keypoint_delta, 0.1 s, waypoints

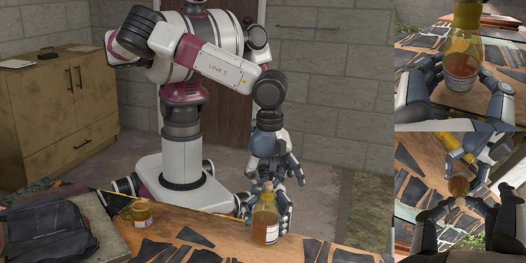R 167 464 807, 5 100 2, 93 -5 37, 17, tips 0 -18 144, 23 78 145, 0 16 146, -23 78 145. L 170 577 812, -21 22 -95, -98 0 21, 60, tips 0 40 145, 23 -37 146, 0 -37 146, -23 -38 147. Camera 625, 0 38 93, 100 0 0

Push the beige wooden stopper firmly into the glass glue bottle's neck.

R500501499514500506487501496t500508497i500501499m500487495r500501499 L500501500515502497486502503t500491499i500505500m500505500r500505500
